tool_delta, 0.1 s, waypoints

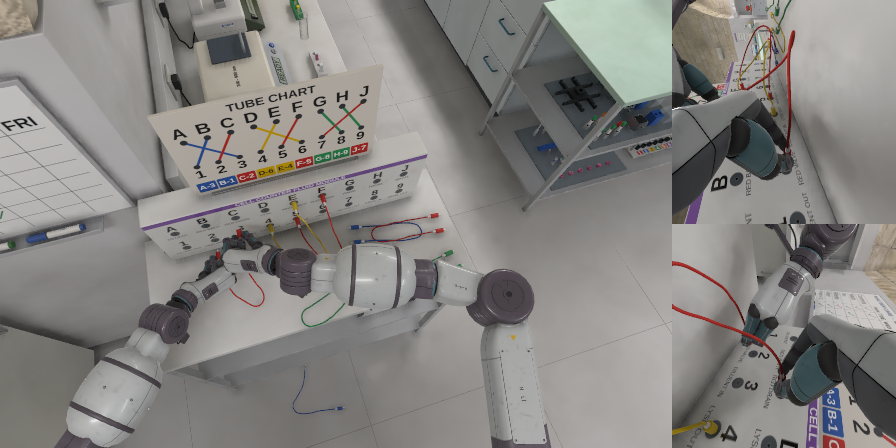R -254 959 429, -29 50 82, -95 -5 -30, 1, tips 21 41 153, 25 70 155, 9 56 79. L -332 1055 406, -22 51 83, -96 5 -29, 0, tips 21 -44 153, 24 -73 156, 9 -55 81. Base. Camera 2002, 0 90 44, 100 0 0

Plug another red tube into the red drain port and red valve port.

R500500500500500500499t502511497i501490497m500499501 L500500499t501492498i501508498m500500501 B500500500
